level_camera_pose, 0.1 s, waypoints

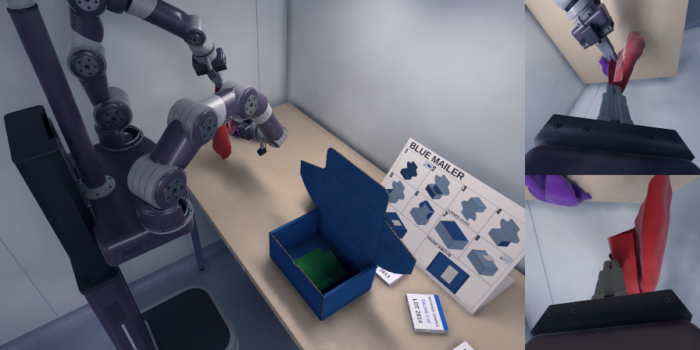R -117 762 1182, -64 21 74, -73 15 -67, 2. L -158 585 1141, 18 90 39, -98 20 -2, 2. Base. Camera 951, -2 66 75, 100 3 0
R471690546436521574427515433002 L461646535518590539402520498002 B500500500

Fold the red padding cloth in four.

R472690544438523575425513435000 L460646536519590538402518506000 B500501500
